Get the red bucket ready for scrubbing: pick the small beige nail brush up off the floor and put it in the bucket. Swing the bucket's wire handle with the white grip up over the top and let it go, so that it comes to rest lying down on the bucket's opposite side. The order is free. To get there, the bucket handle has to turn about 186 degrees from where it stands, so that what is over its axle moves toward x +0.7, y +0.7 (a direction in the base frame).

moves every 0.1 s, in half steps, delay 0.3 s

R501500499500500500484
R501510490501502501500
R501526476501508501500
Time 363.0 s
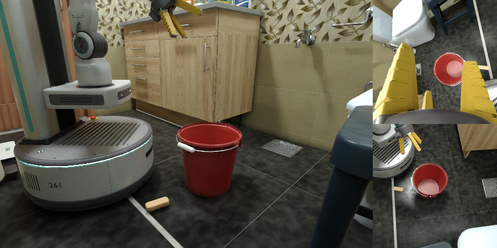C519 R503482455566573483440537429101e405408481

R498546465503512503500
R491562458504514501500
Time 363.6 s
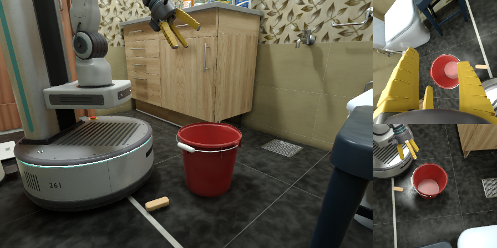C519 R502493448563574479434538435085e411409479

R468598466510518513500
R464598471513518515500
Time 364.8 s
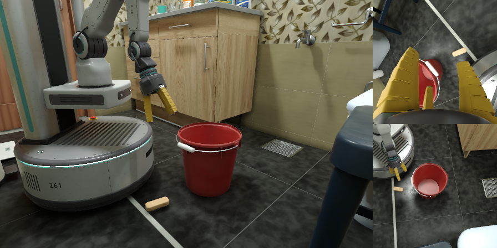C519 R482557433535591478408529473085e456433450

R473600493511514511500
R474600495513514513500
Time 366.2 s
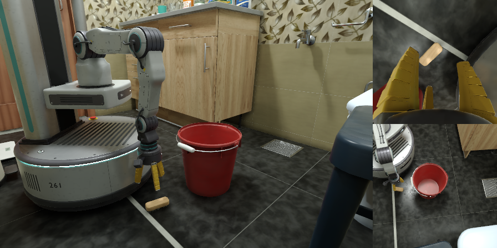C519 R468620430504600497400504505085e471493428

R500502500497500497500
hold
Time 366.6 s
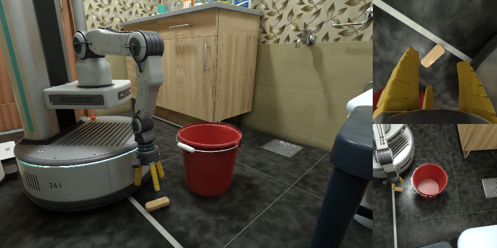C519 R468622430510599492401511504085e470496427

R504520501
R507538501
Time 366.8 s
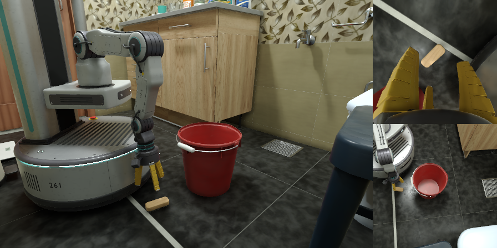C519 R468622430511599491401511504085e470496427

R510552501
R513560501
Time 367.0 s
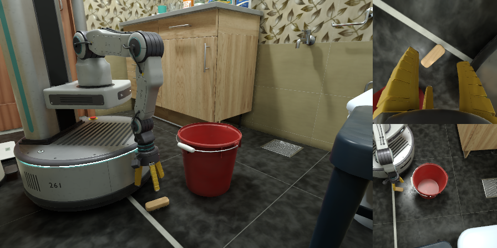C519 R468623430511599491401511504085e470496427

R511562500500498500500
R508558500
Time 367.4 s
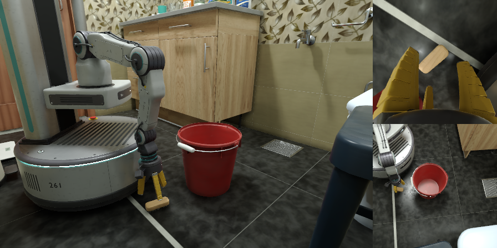C519 R470634430510599492401511504085e471507429

R503532497
R501524499
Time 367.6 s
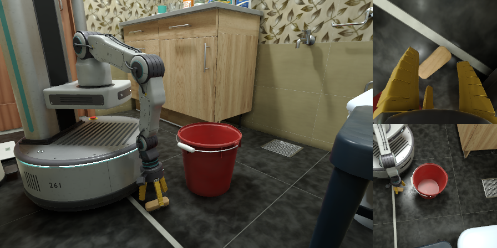C519 R471641430510599492401511503085e470513430

R501512499
hold
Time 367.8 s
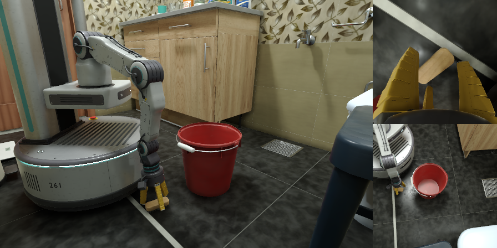C519 R471645429510599492401511503085e469517431

hold
R500498500499500499460
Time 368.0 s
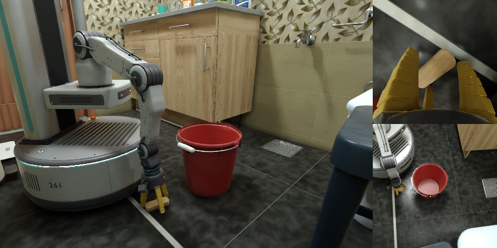C519 R472647429511599492401511503085e468520432

R500500500499500499460
R500500500500500500460
hold
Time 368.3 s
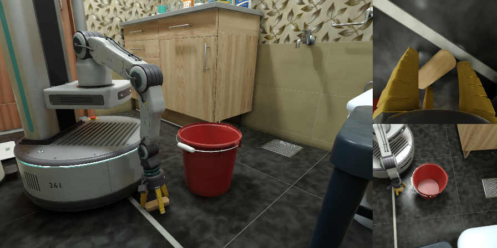C519 R472647429511599492401511503085e468520432

R503500500500500500460
R503500500500500500460
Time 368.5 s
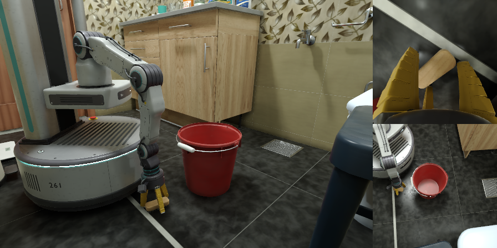C519 R472647429511599491401512503085e468520432

R503502500499500499460
R499500501500500500460
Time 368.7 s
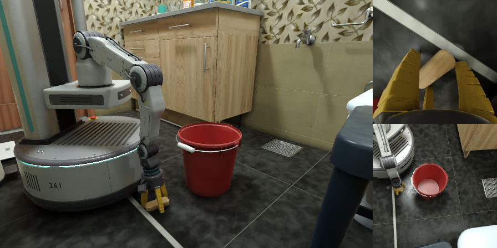C519 R471647429511599492401511503076e468520432

R499500501500500500490
R501500501500500500490
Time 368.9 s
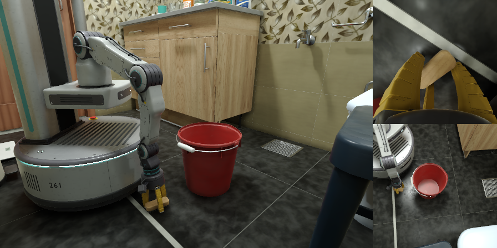C519 R472647429511599492401511503058e468520432

R501496501500500500490
R500480500501500501500
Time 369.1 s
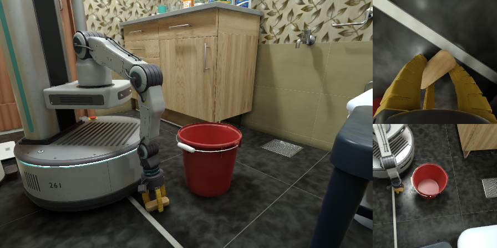C519 R471647429511599492401511503051e468520432

R500458500
R501438499501500501500
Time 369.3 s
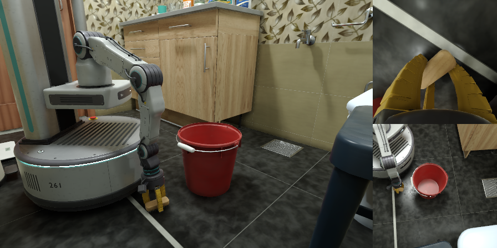C519 R472647429511599492401511503050e468520432

R503424500
R504410499500500500500
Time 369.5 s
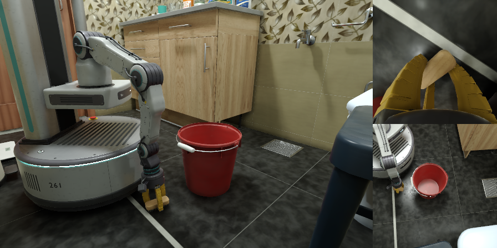C519 R472645429510599492401511503050e469519432

R506402500497498497500
R510398501496498493500
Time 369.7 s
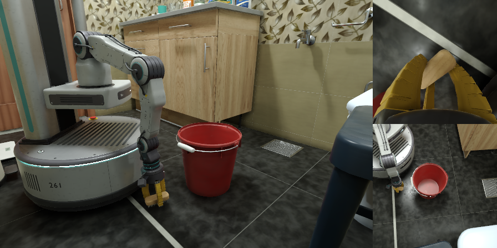C519 R472639429510599492401511503050e470512431

R513398501493498490500
R516396501490496487500
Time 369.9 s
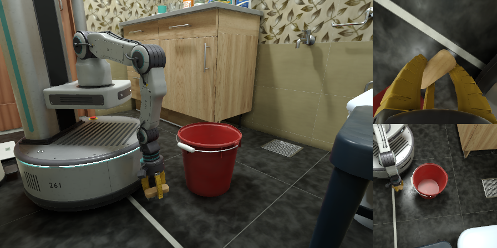C519 R472629429510599492401511503050e472503430

R520398503488496483500
R524398504487494482500
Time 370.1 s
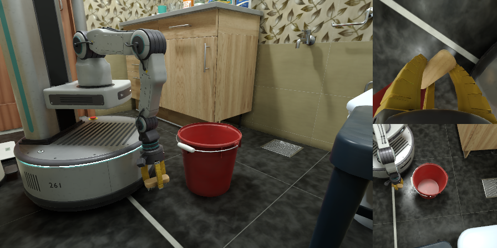C519 R473618429513599490401513502050e472492430

R530400504486494480500
R538402507486492478500
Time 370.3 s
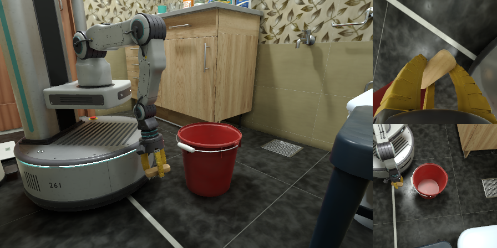C519 R475606429518598487402518500050e472481431

R545406511486490478500
R557412516486486478500
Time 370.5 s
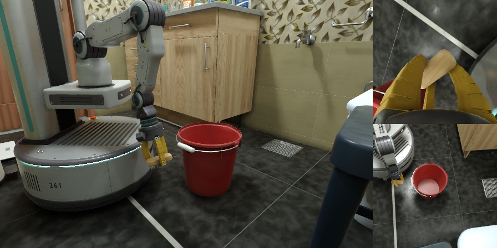C519 R477595430525595483403524497050e472472434

R567420523487484476500
R575434532487482476500
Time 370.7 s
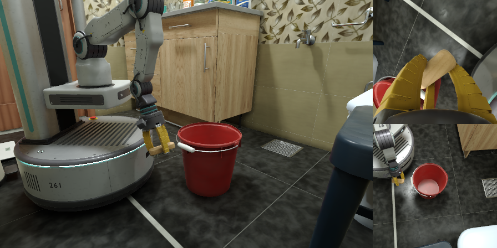C519 R481584430533592478405532493050e471463437

R584450543490480479500
R587470554496478487500
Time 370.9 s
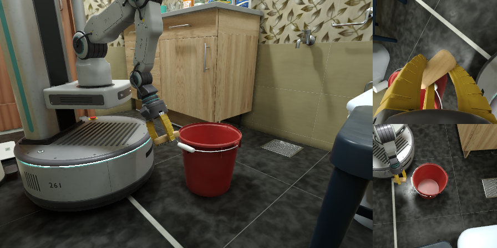C519 R486575432541588475409539487050e470455442

R586488564500476500500
R580502570504476510500
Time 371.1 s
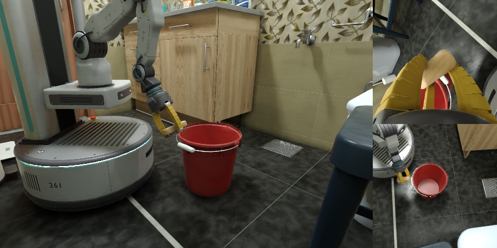C519 R494567435550583474414546479050e470451447

R570512574507478518500
R556516574507480521500
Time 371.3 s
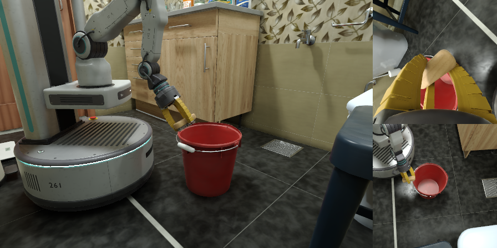C519 R503563440556579477418550471050e471449453

R545518572505480521500
R535516565503482517500
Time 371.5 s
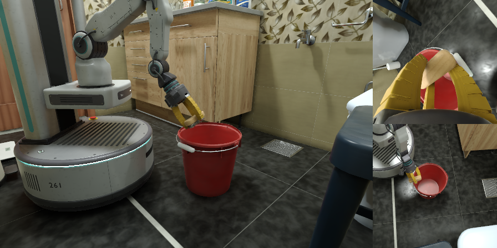C519 R512564447555582483419547464050e473448460

R526512559503486514500
R516508549503490511500
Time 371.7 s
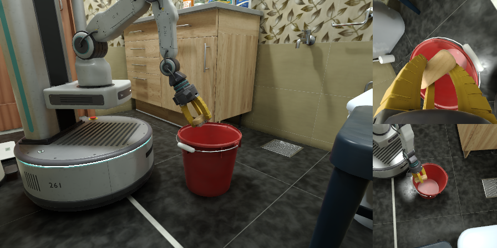C519 R518565455549586489419541459050e475448465

R508504538502492510500
R505500524500494506500
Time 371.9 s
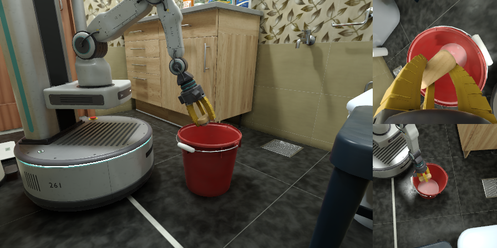C519 R522567462544590493419536454050e476449469

R503500511
hold
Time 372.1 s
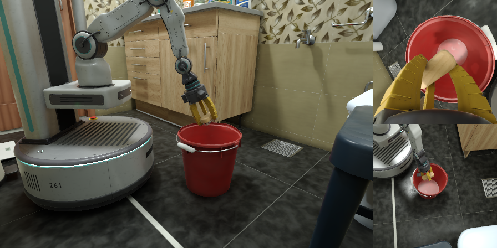C519 R524568467540592495419533451050e477450473

R499500501500500500500
hold
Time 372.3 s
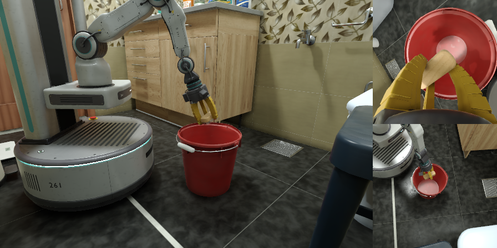C519 R524569470538593497420531449050e477450474

hold
R501518501500500503500
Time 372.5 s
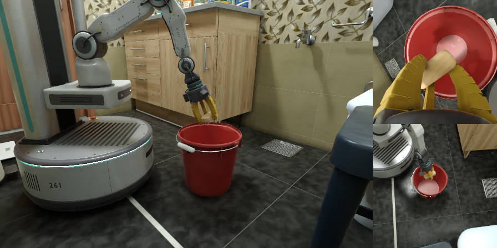C519 R525569471538593497420531449050e478450475

R501540501
R501560504500498506500
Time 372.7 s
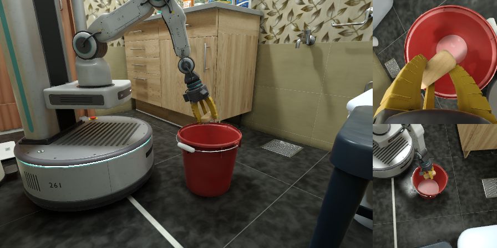C519 R525569471537593497420531449050e478450475

R504572504500498506500
R506584506502498507500
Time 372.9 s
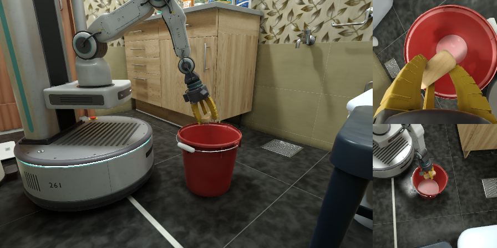C519 R525570471537593497420530449050e478452475

R506592506502498507500
R506596506500498508500
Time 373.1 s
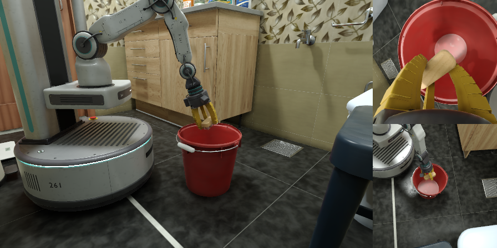C519 R525577472535594497419528448050e481457475

R506598506500498508500
R506598506500500508500
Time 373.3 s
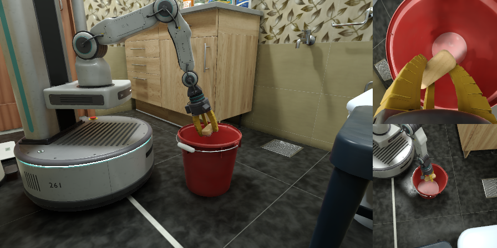C519 R526586472532595498419526448050e484465475

R506596506502500507500
R504594504502498507500
